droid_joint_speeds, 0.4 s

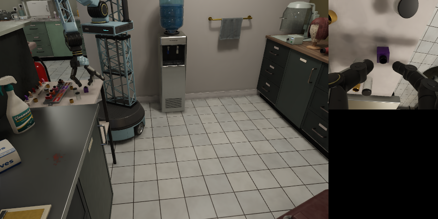R joints -7 56 27 98 -41 24 -72, 717 346 924, 13 17 -98, -63 77 5, 35, tips 0 -31 175, 30 122 159, 0 28 178, -30 125 157. Torso joints 660. Base. Camera 1718 1396 1486, -78 -37 -50, -42 91 -2

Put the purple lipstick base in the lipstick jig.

[0.00, 0.01, 0.00, 0.00, -0.01, -0.01, 0.00, 0.77, 0.000, 0.000, 0.000, 0.000, 0.000, 0.000, 0.000, 0.000, 0.000, 0.000, 0.000, 0.000, 0.000, 0.000, 0.000, 0.000]
